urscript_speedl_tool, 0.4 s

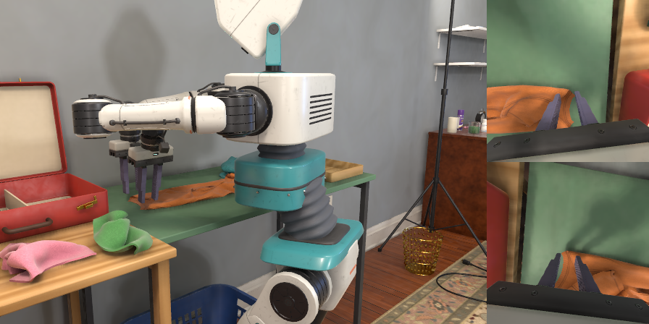R -370 377 1375, -2 100 2, 73 0 69, 36. L -296 377 1275, -14 98 15, -73 0 -69, 36. Base. Camera 421, 0 20 98, 100 0 0

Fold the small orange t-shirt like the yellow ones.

speedl(in_tool([-0.003, -0.005, 0.007, -0.01, 0.00, 0.02]), a=5) # right
rq_move(184) # right
speedl(in_tool([0.001, 0.000, 0.005, 0.00, 0.00, 0.01]), a=5) # left
rq_move(184) # left
set_base([0.000, 0.000, 0.000])
